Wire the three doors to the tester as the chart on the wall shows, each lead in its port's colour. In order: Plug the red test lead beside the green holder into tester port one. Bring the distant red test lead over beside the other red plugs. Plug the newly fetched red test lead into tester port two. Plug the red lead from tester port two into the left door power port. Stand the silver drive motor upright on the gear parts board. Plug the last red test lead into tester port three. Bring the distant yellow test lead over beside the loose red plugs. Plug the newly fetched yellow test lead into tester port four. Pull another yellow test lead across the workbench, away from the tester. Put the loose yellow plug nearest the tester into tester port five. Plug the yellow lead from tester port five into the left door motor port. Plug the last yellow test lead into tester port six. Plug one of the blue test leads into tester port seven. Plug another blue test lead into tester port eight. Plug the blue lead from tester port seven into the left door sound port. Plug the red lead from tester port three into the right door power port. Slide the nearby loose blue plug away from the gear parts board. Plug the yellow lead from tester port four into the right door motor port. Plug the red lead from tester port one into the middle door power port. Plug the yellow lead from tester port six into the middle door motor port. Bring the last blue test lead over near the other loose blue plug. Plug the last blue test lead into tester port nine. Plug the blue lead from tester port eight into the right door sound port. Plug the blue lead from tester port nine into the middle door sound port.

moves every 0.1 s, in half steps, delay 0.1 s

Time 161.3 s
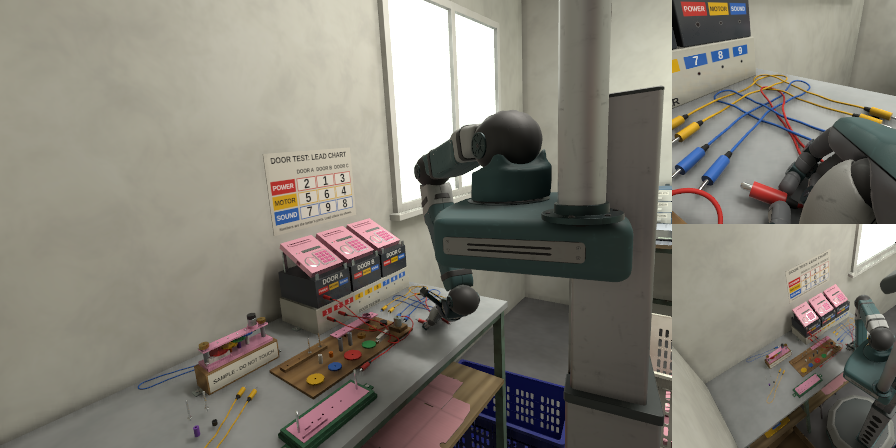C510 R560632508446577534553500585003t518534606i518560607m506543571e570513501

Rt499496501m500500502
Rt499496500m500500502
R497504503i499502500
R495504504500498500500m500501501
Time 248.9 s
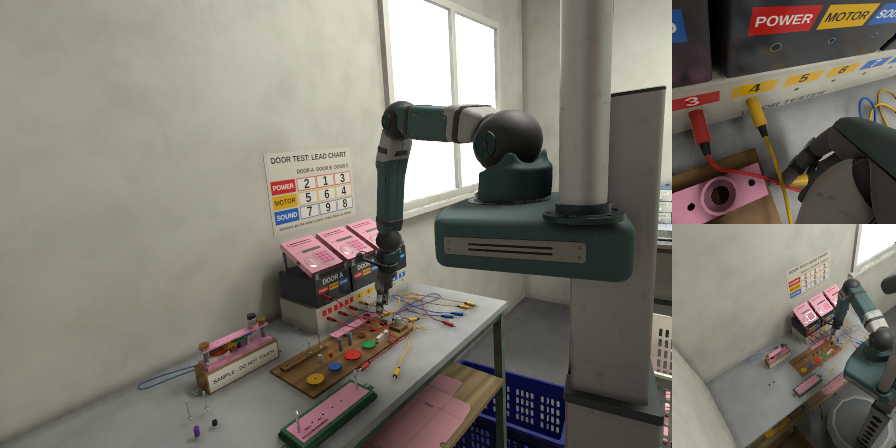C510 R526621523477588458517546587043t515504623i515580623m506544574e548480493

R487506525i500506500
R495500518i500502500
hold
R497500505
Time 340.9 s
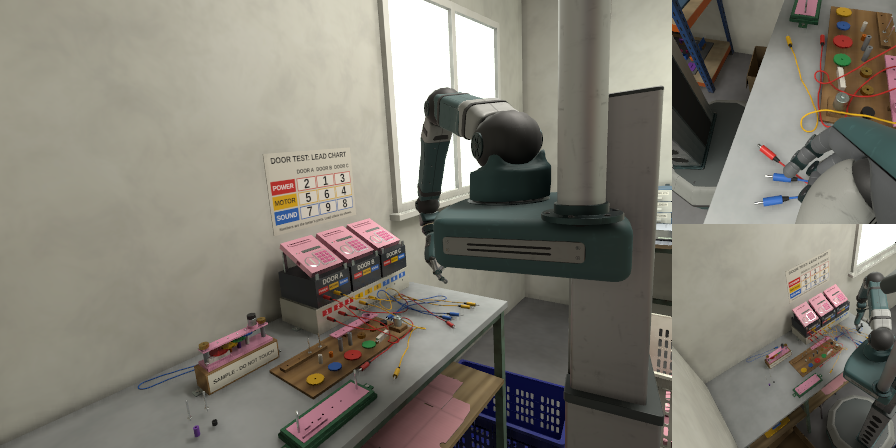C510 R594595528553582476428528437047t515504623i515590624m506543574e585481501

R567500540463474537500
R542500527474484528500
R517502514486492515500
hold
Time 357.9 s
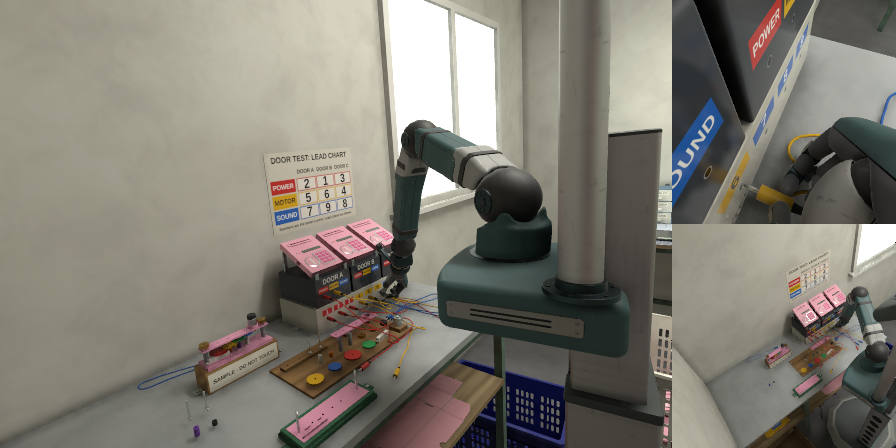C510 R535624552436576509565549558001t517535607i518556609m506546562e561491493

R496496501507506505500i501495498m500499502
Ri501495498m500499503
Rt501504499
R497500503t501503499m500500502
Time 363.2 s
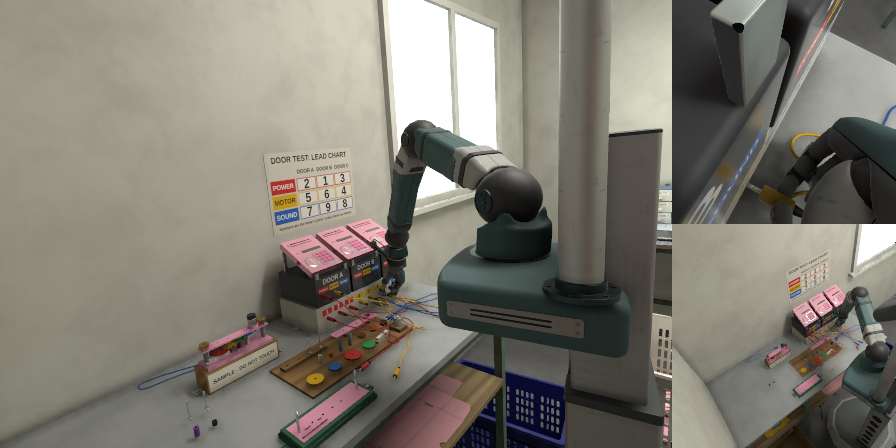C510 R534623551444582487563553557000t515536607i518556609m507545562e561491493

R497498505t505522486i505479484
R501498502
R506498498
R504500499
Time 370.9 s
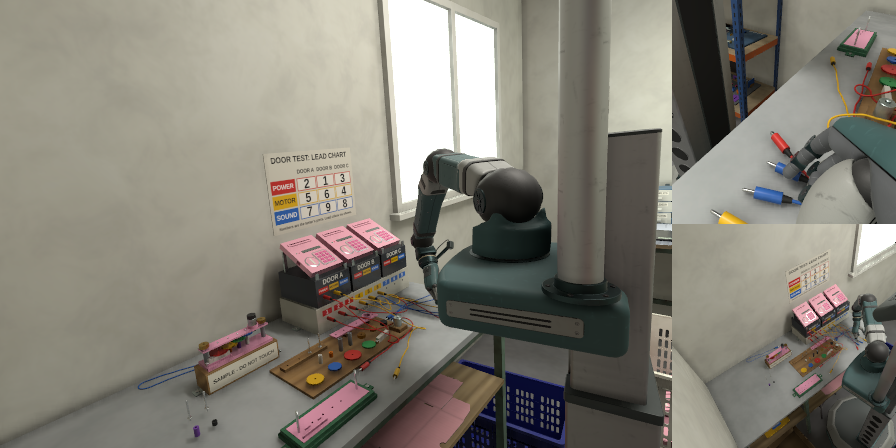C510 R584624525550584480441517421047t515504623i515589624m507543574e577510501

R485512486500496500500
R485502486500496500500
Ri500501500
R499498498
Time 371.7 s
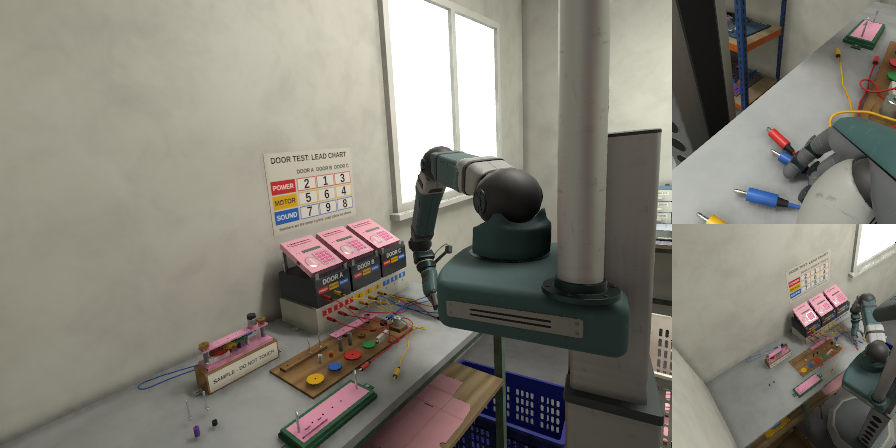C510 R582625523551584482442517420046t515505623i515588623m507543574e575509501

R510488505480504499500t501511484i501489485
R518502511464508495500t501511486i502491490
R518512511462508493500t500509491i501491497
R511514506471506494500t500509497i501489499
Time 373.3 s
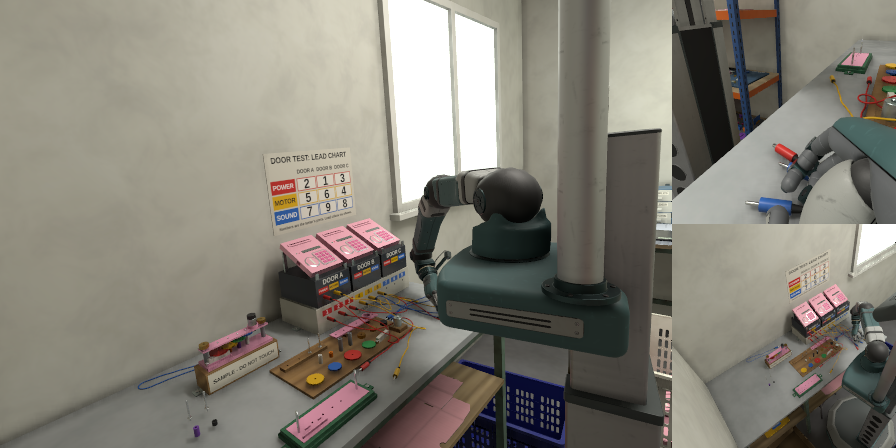C510 R584630519553574459440499420009t518530606i518564608m506543574e576530502

R499518496i499501500
hold
hold
hold
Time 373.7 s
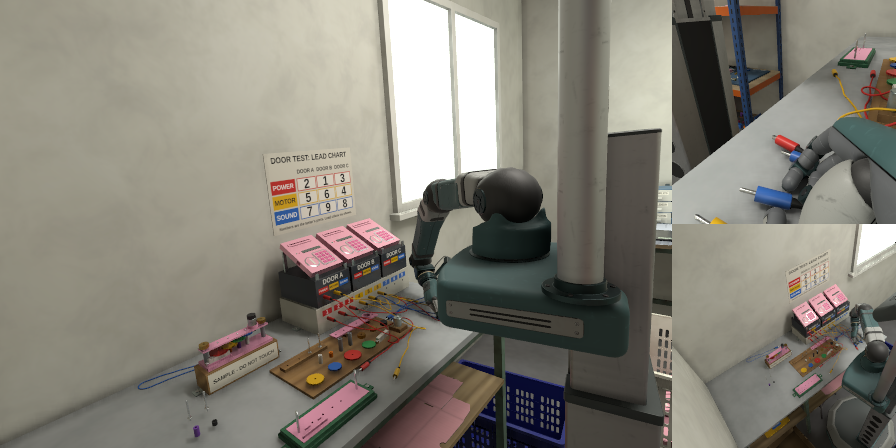C510 R583631518553574459440499420010t518529607i518565608m506543574e576532502

Rt499505500i501495501
Ri500495500
R503504497i500495500
Rt499503500i501495500
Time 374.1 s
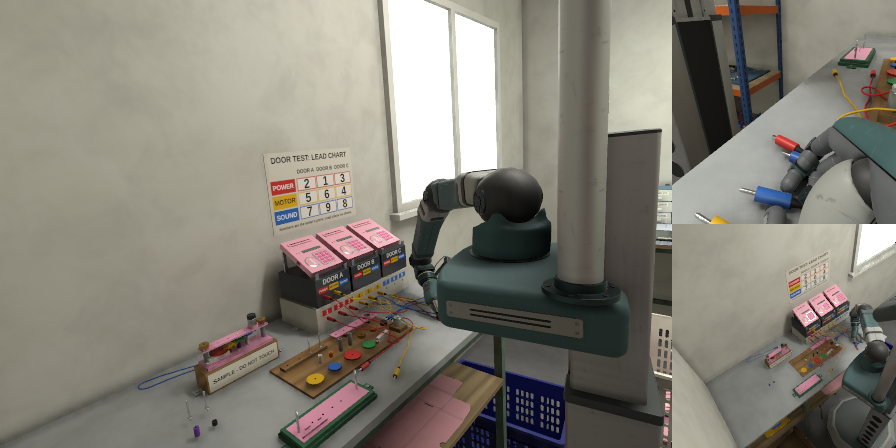C510 R583631518553574459440499420005t519532607i518560608m506543574e576532502

R502504496i501495500
Rt499503499i501495500
Rt499500499i500499499
Rt499503498i500497498m500500499
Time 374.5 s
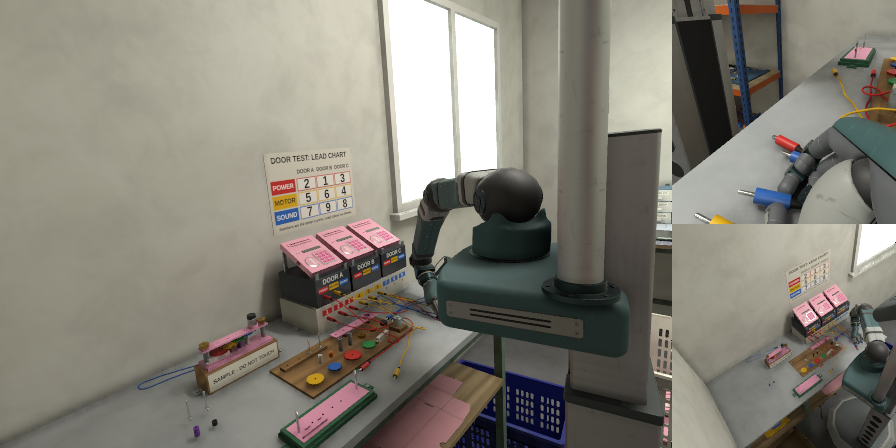C510 R583632518553574459440499420002t519533607i519557608m506543574e576531502

Rt499506497i500495497m500500497
Ri501494497m500500497
Rm500500497
Rm500500497
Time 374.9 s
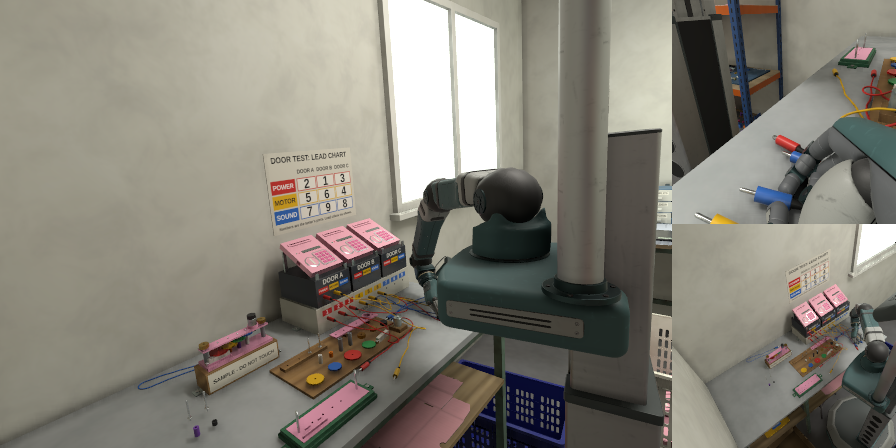C510 R584632518553574459440499420001t519534606i519556607m506543571e576532502

Rt499508497i501493497m500500497
Rt500514493i502487493m500500497
R500500497t501520488i504482488m500500497
R500488497t502521487i504482488m500500497
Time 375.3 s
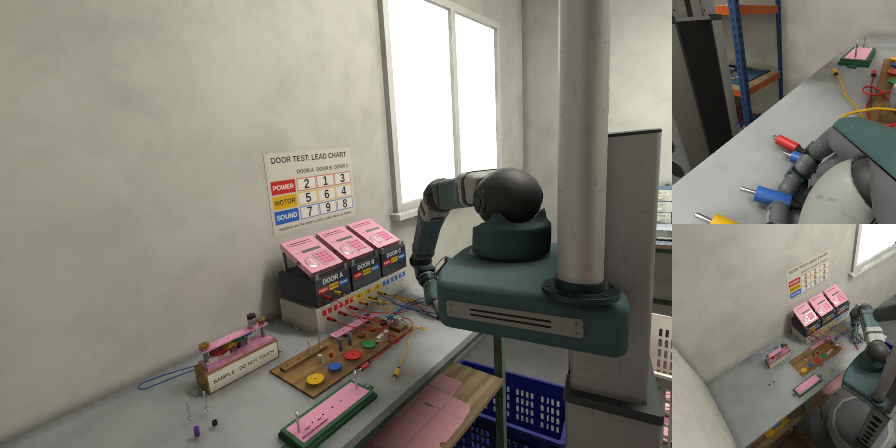C510 R584632518553574459440499420000t519534606i520555607m507543567e576531502

R502476499m500500497
R501462502502502499500t501518490i503484491m500500497
R500456506505506493500t500514493i502488493
R495462518513518475500t500510495i502491495m500501498
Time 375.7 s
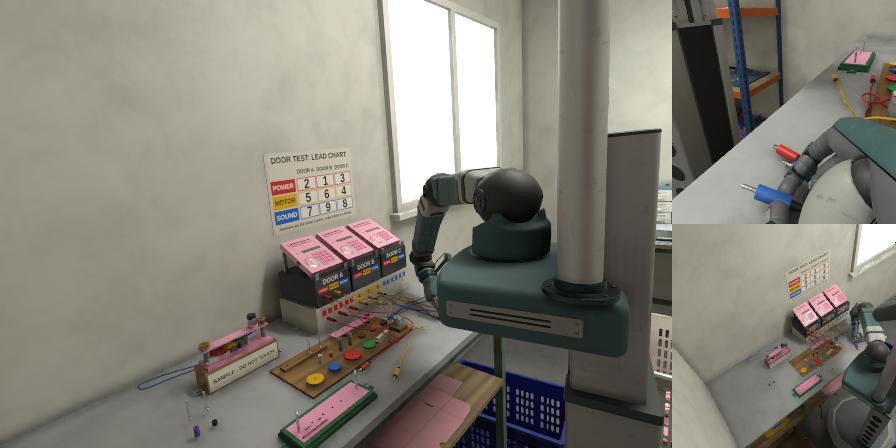C510 R584626518554574460439500420000t519534607i519555608m507543564e576524503

R489474533524534458500
R486480544534550444500m500502499
R485478550539562442500t501512493i500490494m500501500
R485480550542570442500t502514492i501488493
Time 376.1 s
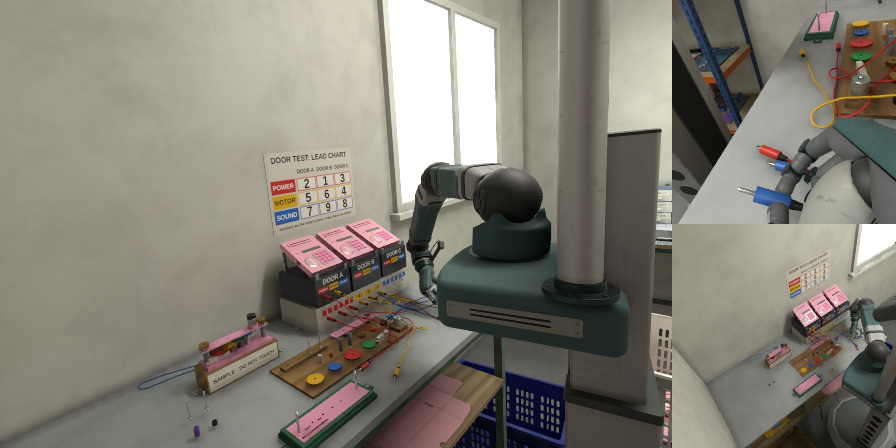C510 R581620525564563456426536443001t518534607i520555608m507545562e575518502

R485482550541574446500t502516490i502486491
R484486549540580452500t502518489i503485490
R483490544541582456500t502520488i504483489
R483494541541586462500t502521486i504482487
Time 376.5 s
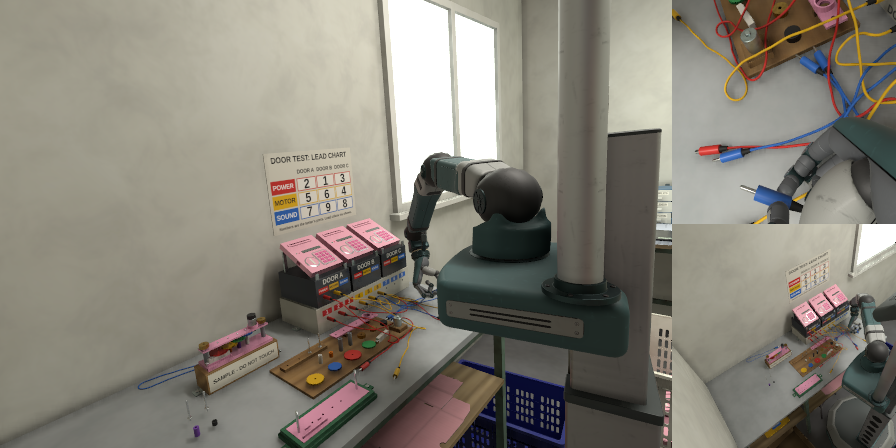C510 R577616536554555436435575509000t518535607i519555607m507545562e575510501

R483494539538588467500
R482496537537590473500
R478498532540590479500
R474500528539592484500
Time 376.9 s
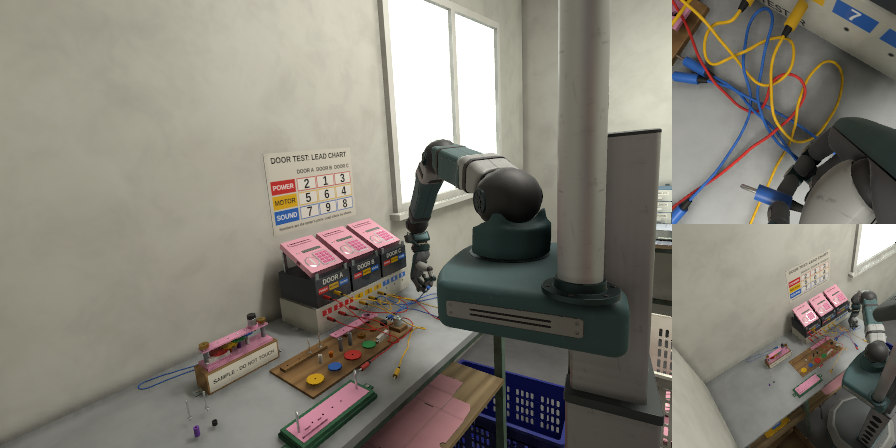C510 R572616543526563427469577555000t518535606i519555607m507545562e576501499

R470502523539594490500
R469504522537594497500
R469504519537594503500
R468504512535590509500
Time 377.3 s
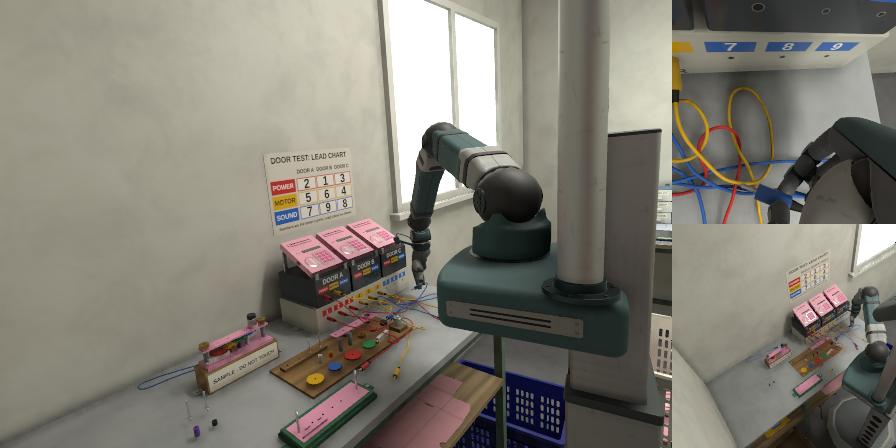C510 R563617549479583448527556578000t518535606i519555607m507545562e575491495

R470504502533582514500
R477504498526564515500
R483504499519544513500t502519488i504482488
R484504500516540512500t502515491i503486491m500500499
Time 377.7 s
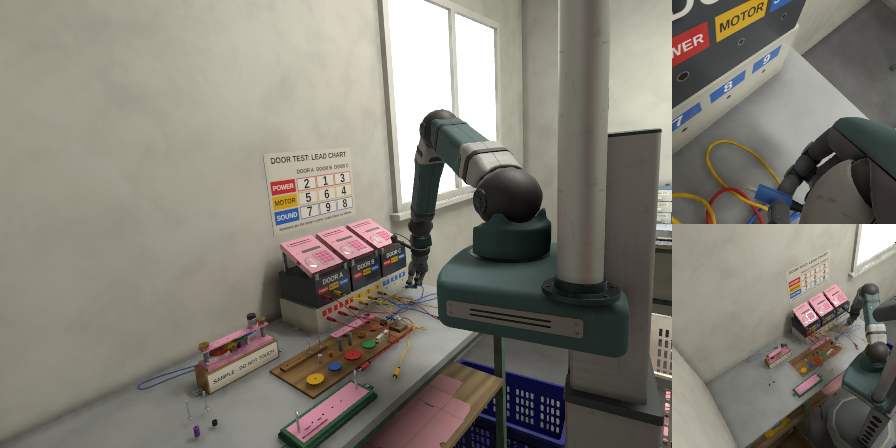C510 R557618550453586480557547568000t518535606i519555607m507545562e573485492

R482506500519546518500t501511494i502489494
R473510505520548523500t501510495i502491495
R466516513517544522500
R469520519510526515500m500500501
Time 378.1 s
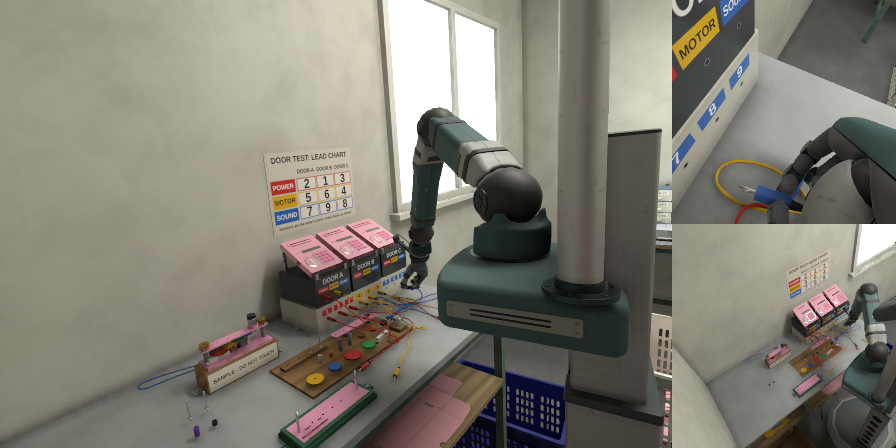C510 R551620553439579508570548553001t518534607i520555608m507545561e570486492

R474520522
R483512514501500502500
hold
hold
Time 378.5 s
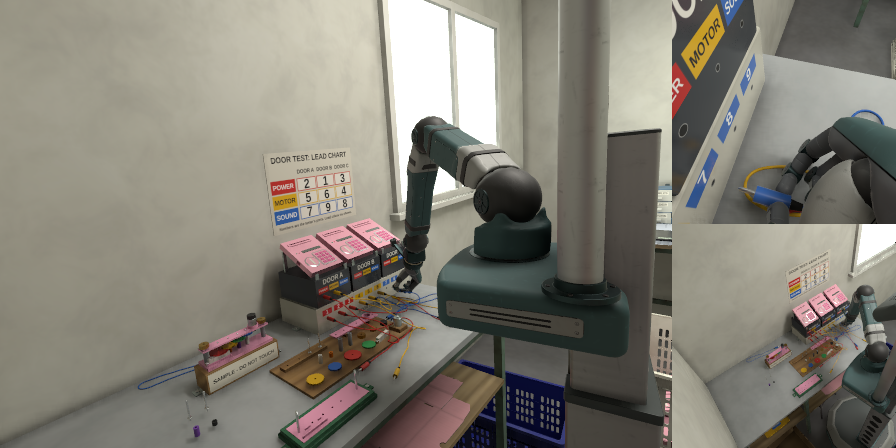C510 R547623556437577512571549551001t518534607i520555608m507545562e568490494

R502500499
hold
R498502504497498500500
R494502508494498500500
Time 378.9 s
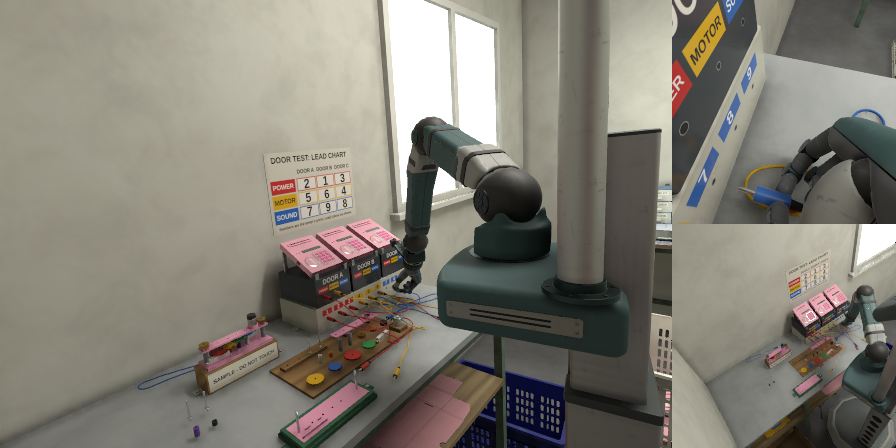C510 R547623556438577511570549551001t518534607i520555608m507545562e568490494

R491504511490498498500
R489506512490498498500
R489504512493498498500
R491502511
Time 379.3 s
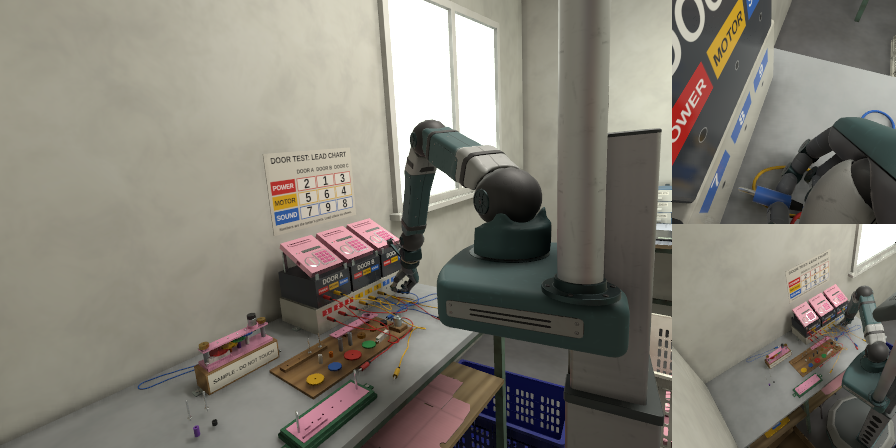C510 R545624558438579506570552549001t518534607i520555608m507545562e567492495

hold
hold
hold
R497498500497500500500
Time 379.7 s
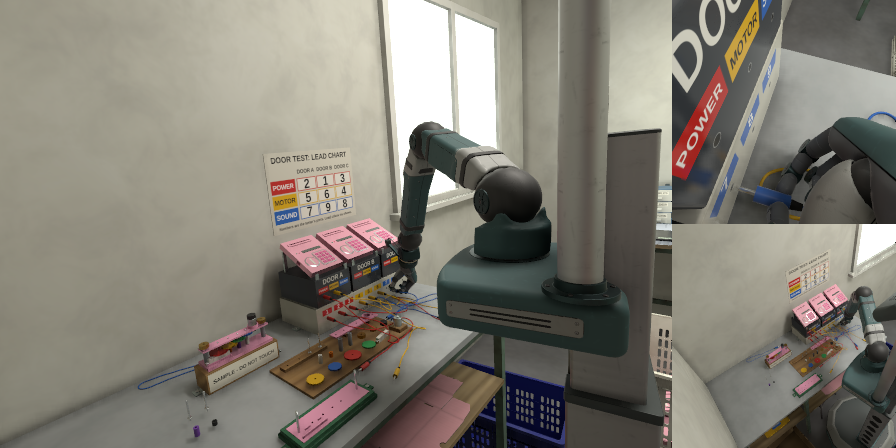C510 R545624559438579505570552549001t518534607i520555608m507545562e567493495

R496498501
R494498502
R495498504
R495500504
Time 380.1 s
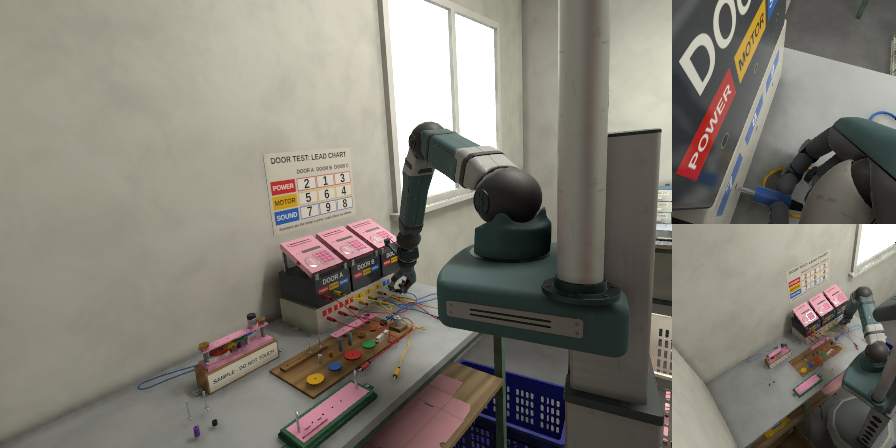C510 R544623560438579504570552548001t518534607i520555608m507545562e566493495

R495500504
R495500504
R495500504
hold
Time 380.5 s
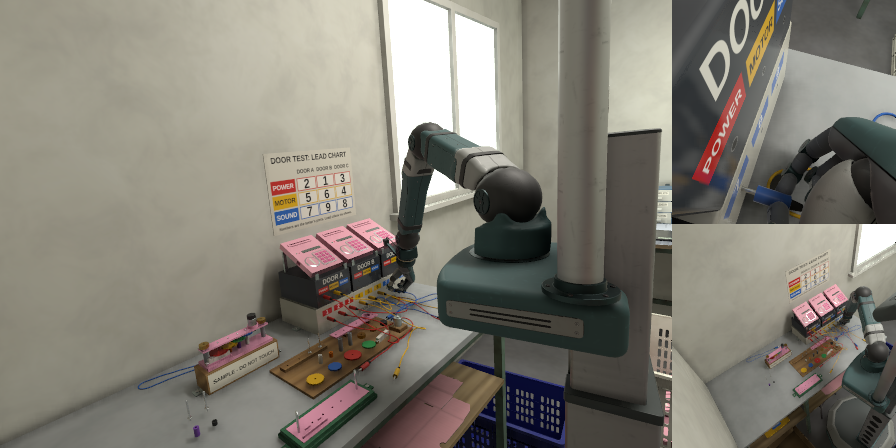C510 R543623560438579504570552548001t518534607i520555608m507545562e566493495

R498500501499500498500t502512493i501490494
Rt502514492i501488493
Rt502516491i501486492
R500500500500500500500t502518490i501484490
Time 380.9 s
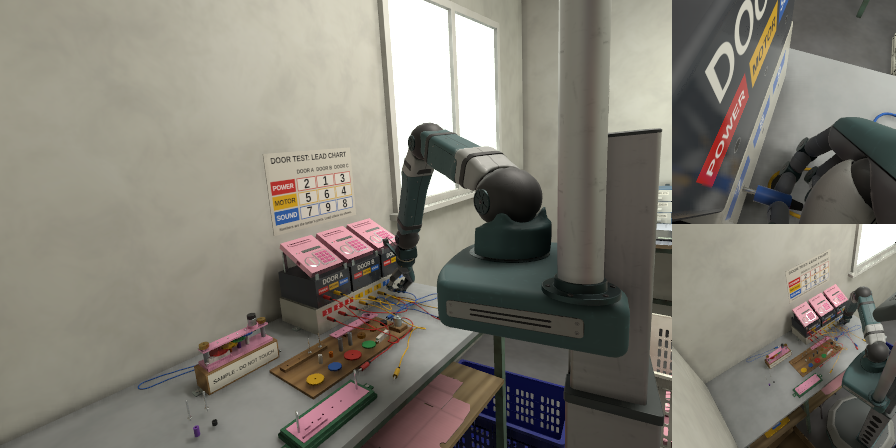C510 R543623560438579504570553548001t517534607i519555608m507545562e566494495

R498498504497500500500t503517490i503486491
R494494508493500498500t502513493i502489494m500500499
R489494512494500500500t502512494i502490495
R488496513500500500500t503514492i502488493
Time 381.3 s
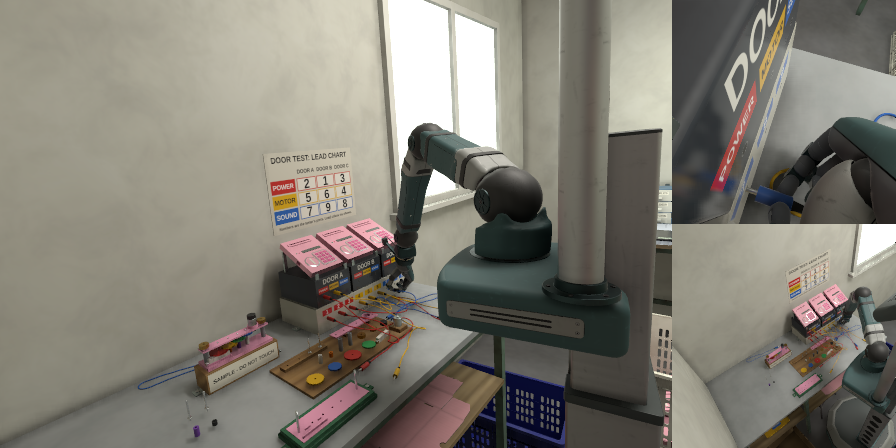C510 R542623561439579502571554546001t517534607i520555608m507545562e566494495

R488500513504500502500t503516491i502486491m500500501
R486500515507500502500t503518489i502484489
R486500515510500502500t504519488i502483488
R489500512510498502500t505521487i504481487
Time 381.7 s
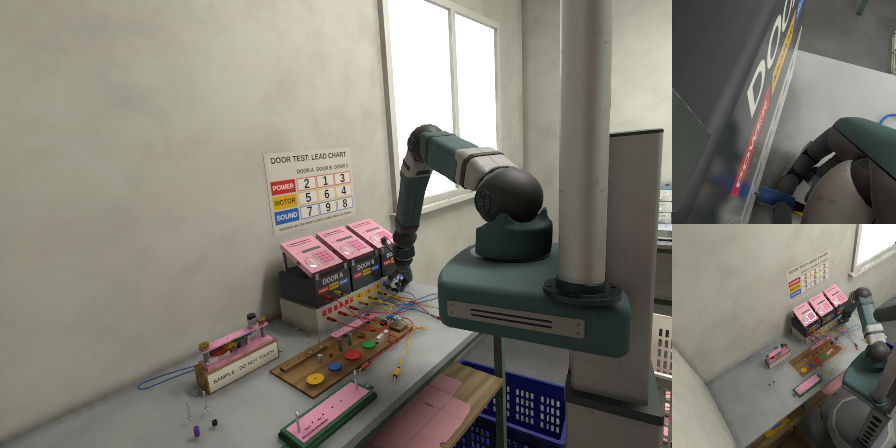C510 R541623563438578505570553548000t516535606i519555607m507545563e565495495

R494500508507498502500
hold
hold
R497500505t504515492i503486492
R500500503t501505498i501495498
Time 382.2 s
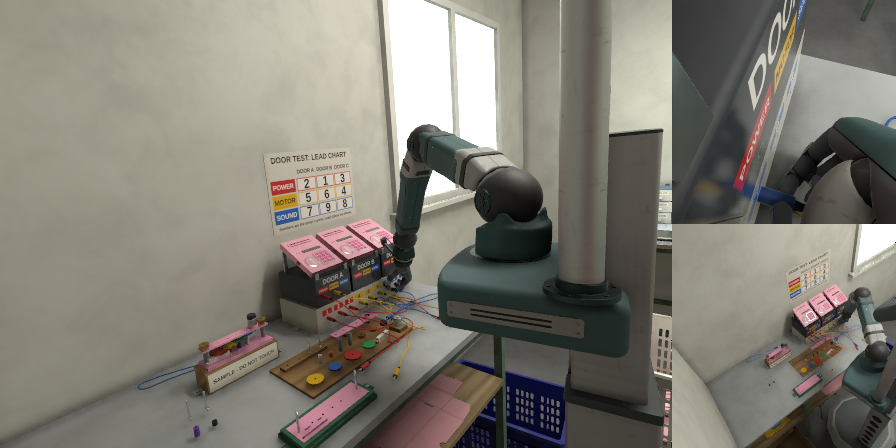C510 R541623563437578507570552549000t516535606i519555608m507545563e565494495

R498500501500500500500t500499500i500501500
Rt500496501i500503500
Rt500494501i499506499
Rt501491501i499509499m500499505
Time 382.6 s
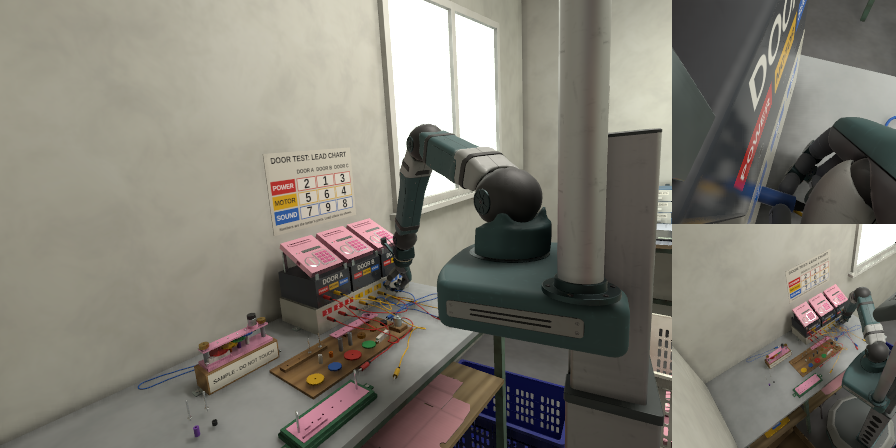C510 R540623563437578507570552549006t516531607i518559608m507545563e565494495

Rt501497500i499508500m500499506
Rt501500499i499504500m500500506
R507494499t500498499i499505500m500500506
R516486497500502500500m500499505
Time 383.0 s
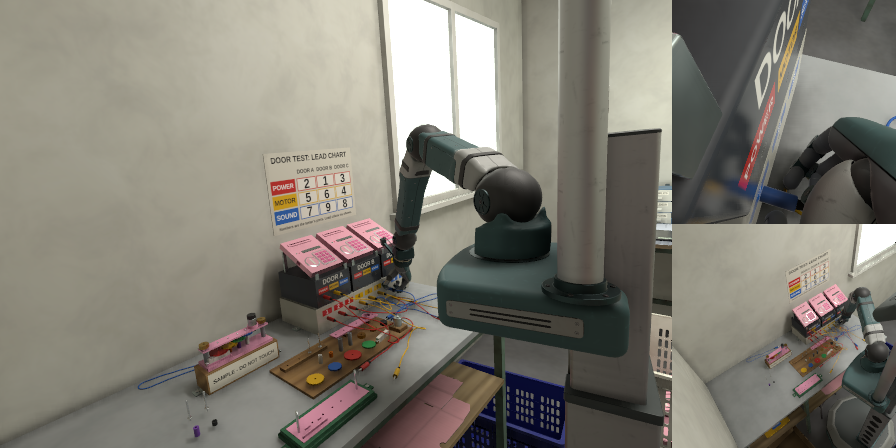C510 R541622563437578507570552549015t517526606i517568607m507544571e565494495

R525476492500504500500t500497500m500499504
R532472485500506500500
R535470480500506500500
R536472474500506500500
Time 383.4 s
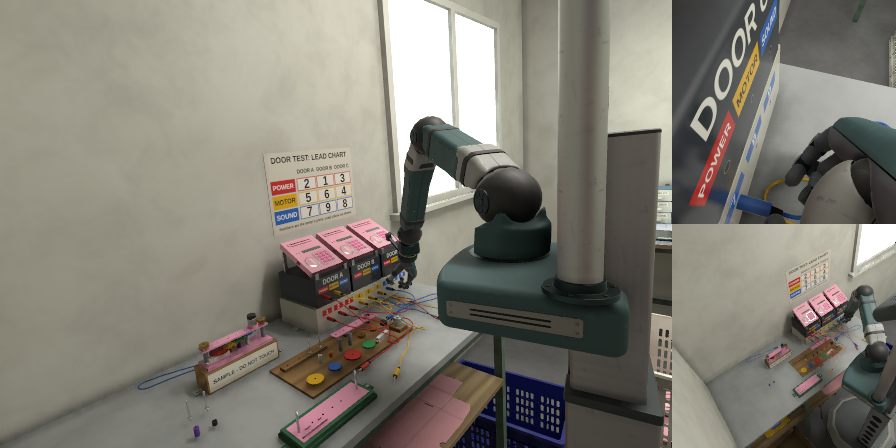C510 R548616560438578510572552547017t517524606i517570607m507543574e568488493

R533468474502500499500
R526458475503490495500
R522440473508472488500
R519424467514452480500
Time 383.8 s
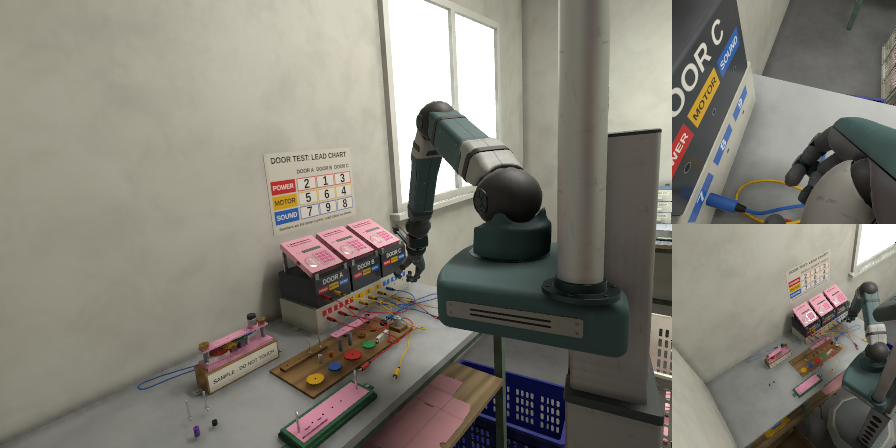C510 R554606554442581506568545558017t517524606i517570607m507543574e572478488

R518434460520436472500
R519460455522426465500
R517484453523424459500
R517496453524424458500
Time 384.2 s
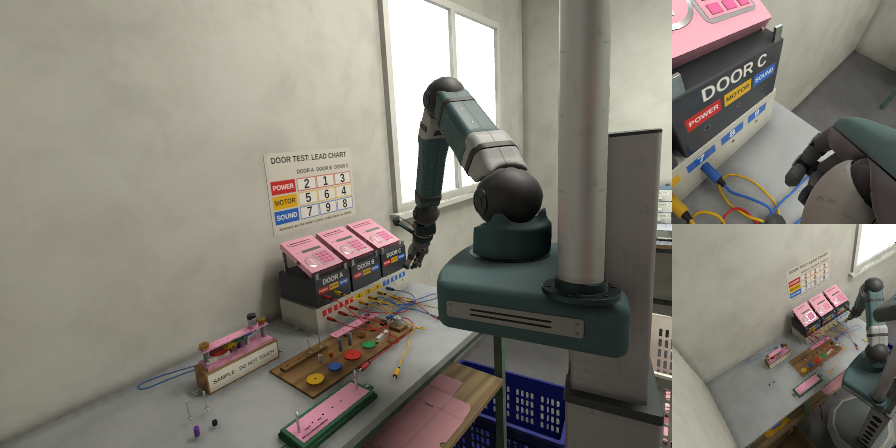C510 R558599545461592496541522588017t517524606i517570607m507543574e575467480

R516506454524426455500
R516518454523430453500
R512524463520444462500
R507522475513462473500
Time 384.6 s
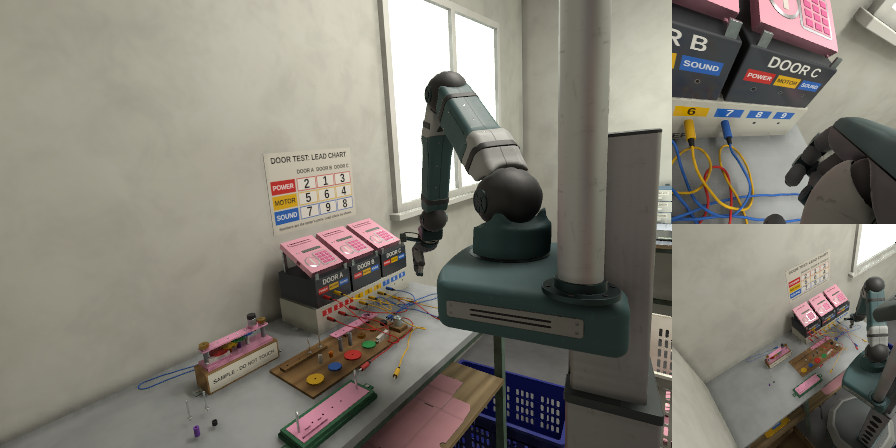C510 R563602536493600501497499600017t517524606i517570607m507543574e575467479

R504514486507478483500
hold
hold
R499502498500500500500t500498500i500501500
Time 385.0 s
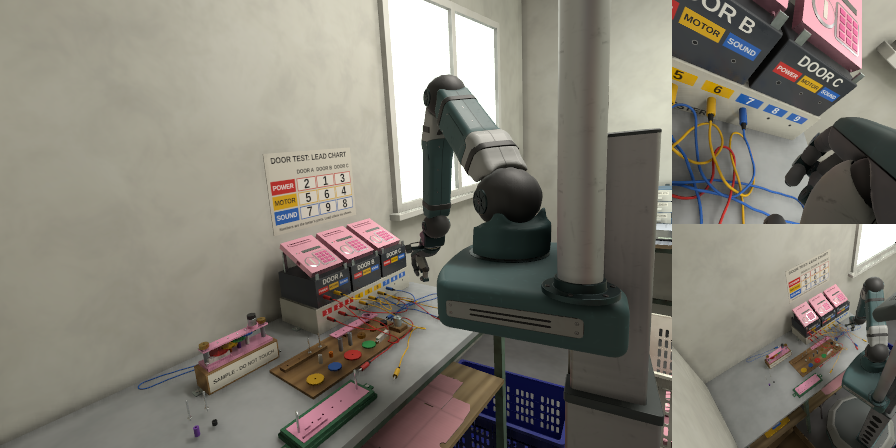C510 R564604535500600503487497599017t517524606i517570607m507543574e575468480

R490508495500496500500t498488504i498512506
R478516487500490497500t498485512i498516516
R460528479500482494500t499484515
R450538470499478493500t500491511
